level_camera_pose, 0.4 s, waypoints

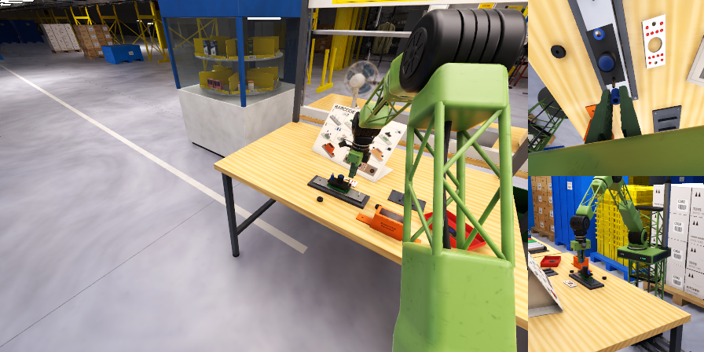R 383 561 783, 0 100 0, 62 0 78, 13. Base. Camera 666, 0 58 82, 100 0 0
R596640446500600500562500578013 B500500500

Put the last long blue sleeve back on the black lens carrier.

R594640446500600500562500578008
